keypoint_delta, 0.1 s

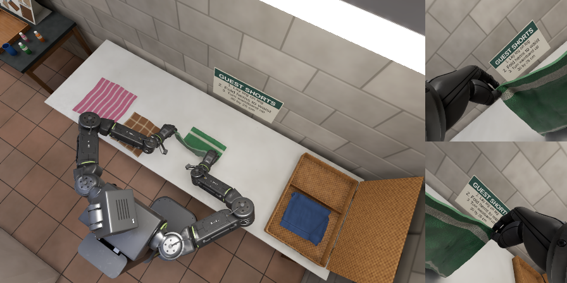R 27 1249 375, 21 91 37, 44 -43 79, 0, tips 14 40 101, 17 51 106, 4 40 102, -10 42 102, -23 43 92. L -188 1248 512, 25 90 35, -52 43 -74, 0, tips 14 -42 101, 18 -49 106, 3 -39 102, -11 -40 102, -23 -42 92. Base. Camera 1583, 3 94 34, 100 -3 0

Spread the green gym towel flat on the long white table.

R503502504500501500500501500t503522486i500479491m500498499r500500500l500500500 L503502504499500500499501500t503478486i498521491m501503499r500500500l500500500 B501500500
